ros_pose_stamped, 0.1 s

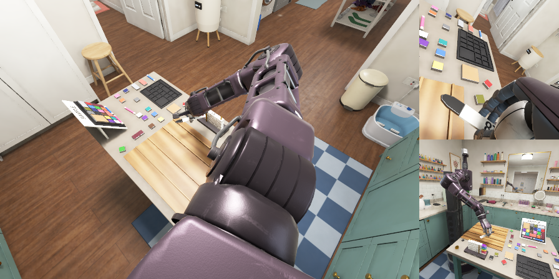R 383 -502 95, 6 2 -100, 64 -77 2, 14, tips 12 26 105, 20 52 106, 5 53 105, -9 35 48, -18 34 44. Base. Head -64 56. Camera 82 -67 707, 24 -50 -83, -90 -44 0
pose: {position: {x: 0.3828, y: -0.5016, z: 0.0954}, orientation: {x: 0.939, y: 0.341, z: 0.032, w: 0.001}}
gripper: {position: 0.0138}
thumb: {thumb_x: 0.0123, thumb_y: 0.0260, thumb_z: 0.1047}
index: {index_x: 0.0202, index_y: 0.0518, index_z: 0.1056}
middle: {middle_x: 0.0049, middle_y: 0.0530, middle_z: 0.1049}
ring: {ring_x: -0.0086, ring_y: 0.0347, ring_z: 0.0479}
little: {little_x: -0.0179, little_y: 0.0343, little_z: 0.0436}
base: {forward: 0.0000, left: 0.0000, turn_left: 0.000}
head: {pan: -1.121, tilt: 0.976}

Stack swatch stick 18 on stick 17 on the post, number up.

pose: {position: {x: 0.3719, y: -0.5156, z: 0.1062}, orientation: {x: 0.966, y: 0.258, z: 0.032, w: 0.003}}
gripper: {position: 0.0002}
thumb: {thumb_x: 0.0136, thumb_y: 0.0368, thumb_z: 0.1013}
index: {index_x: 0.0194, index_y: 0.0467, index_z: 0.1042}
middle: {middle_x: 0.0051, middle_y: 0.0490, middle_z: 0.1036}
ring: {ring_x: -0.0089, ring_y: 0.0349, ring_z: 0.0476}
little: {little_x: -0.0175, little_y: 0.0338, little_z: 0.0440}
base: {forward: 0.0000, left: 0.0002, turn_left: 0.000}
head: {pan: -1.119, tilt: 0.976}
